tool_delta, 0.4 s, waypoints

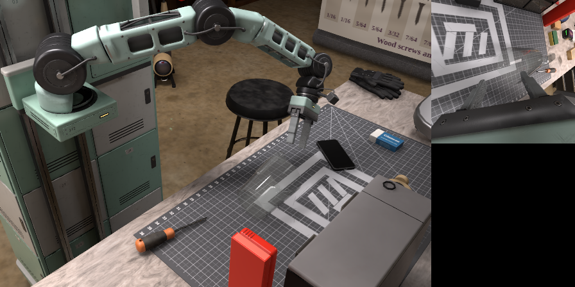R 245 681 944, -22 77 -60, -57 -60 -57, 74. Camera 819, 1 59 81, 100 -2 0

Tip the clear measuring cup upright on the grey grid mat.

R502499505498502499500
